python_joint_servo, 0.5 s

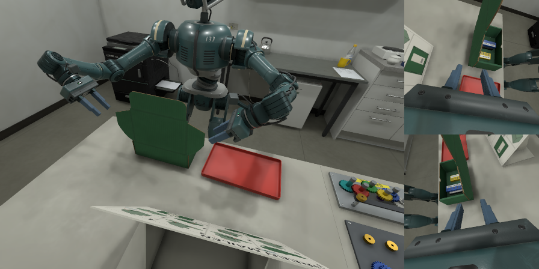R joints 62 29 -22 61 85 -105 -68, 578 -216 1006, 0 72 -70, 100 0 0, 40. L joints 75 40 -57 59 112 -92 -71, 578 217 1010, -2 -71 -70, -100 2 2, 44. Torso joints 368. Base. Camera 1040 290 1387, -75 -19 -63, -29 95 6
right.servo_j([1.086, 0.503, -0.388, 1.069, 1.490, -1.840, -1.188])
right.gripper.move(0.040)
left.servo_j([1.317, 0.695, -0.990, 1.035, 1.950, -1.604, -1.232])
left.gripper.move(0.044)
torso.move(0.368)
base.move(0.000, 0.000, 0.000)

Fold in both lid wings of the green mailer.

right.servo_j([0.976, 0.421, -0.356, 1.157, 1.519, -1.731, -1.130])
left.servo_j([1.286, 0.630, -1.034, 1.128, 1.928, -1.479, -1.133])
left.gripper.move(0.040)
torso.move(0.369)
